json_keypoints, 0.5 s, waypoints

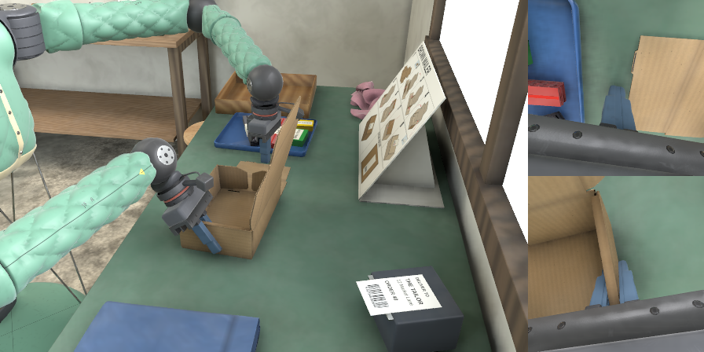R 753 -125 22, 55 -1 -83, -1 -100 0, 9. L 752 267 12, 0 0 -100, -13 -99 0, 0. Base. Camera 1054 -878 650, -22 83 -51, 97 25 -1
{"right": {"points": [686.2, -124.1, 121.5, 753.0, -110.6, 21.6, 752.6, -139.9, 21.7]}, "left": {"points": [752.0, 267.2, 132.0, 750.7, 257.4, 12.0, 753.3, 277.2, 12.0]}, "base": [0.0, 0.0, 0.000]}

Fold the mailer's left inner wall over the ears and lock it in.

{"right": {"points": [686.5, -123.5, 107.3, 755.6, -111.2, 9.0, 755.3, -138.0, 9.1]}, "left": {"points": [757.5, 256.7, 128.7, 755.6, 246.7, 8.7, 758.1, 266.6, 8.7]}, "base": [-0.1, 0.1, 0.000]}
